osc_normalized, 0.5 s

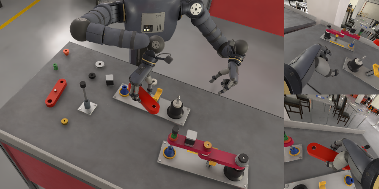R 580 -134 192, 28 13 -95, 44 -90 0, 41, tips 16 19 124, 24 74 125, 7 75 125, -10 43 56, -22 42 51. L 530 227 142, 14 -75 -65, -98 -17 0, 40, tips 15 -9 124, 15 -84 126, 6 -43 74, -10 -40 66, -21 -39 59. Base. Camera 1294 -314 1077, -63 15 -77, 18 98 5

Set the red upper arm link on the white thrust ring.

[-0.305, 0.545, -0.035, -0.002, 0.001, 0.561, 0.46, 0.000, 0.000, 0.000, 0.000, 0.000, 0.000, 0.000, 0.000, 0.000, 0.000, 0.000, 0.000, 0.000, 0.000, 0.000, 0.000, 0.000, 0.000, 0.000, 0.000, 0.000, 0.16, 0.000, 0.000, 0.000, 0.000, 0.000, 0.000, 0.000, 0.000, 0.000, 0.000, 0.000, 0.000, 0.000, 0.000, 0.000, 0.000, 0.000, 0.000]
